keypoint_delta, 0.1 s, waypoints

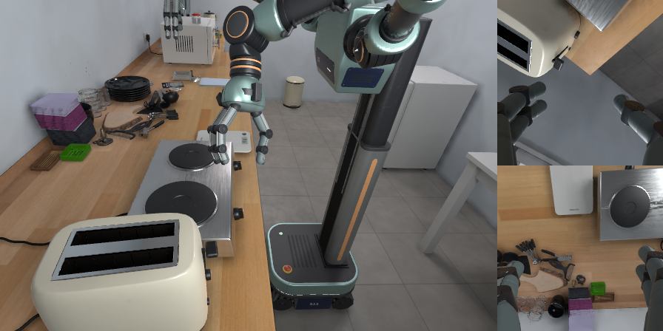R -220 153 967, 0 100 0, 4 0 -100, 126, tips 0 -75 146, 12 74 147, -12 74 147. L 2 288 454, 0 85 -53, 79 32 52, 77, tips 0 48 146, 12 -47 147, -12 -47 147. Camera 1478, 3 56 83, 100 -5 0

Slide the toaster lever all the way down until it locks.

R500500500500500500500499500 L492536486515484467485494498t500501500i500500500m500500500
